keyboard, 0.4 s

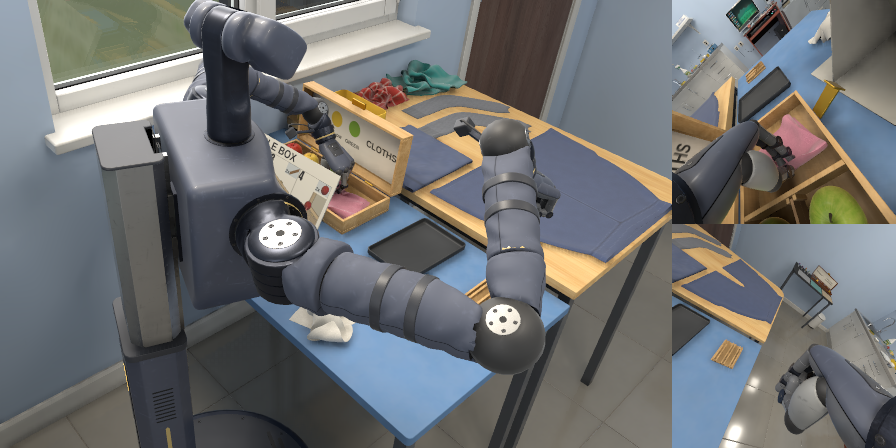R 363 665 923, 0 100 0, 82 0 57, 0, tips 21 44 80, 17 48 124, 6 44 74, -10 41 66, -23 38 59. L 62 1019 1514, 0 100 0, -68 0 73, 0, tips 15 -38 124, 24 -52 125, 6 -52 125, -10 -43 56, -22 -41 51. Base. Camera 1061, 4 60 80, 100 -7 0

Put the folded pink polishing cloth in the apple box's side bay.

L> r1 z22 thumb -5 47 20 index 5 -32 9 middle 2 -31 11 ring 1 3 6 little 0 2 4
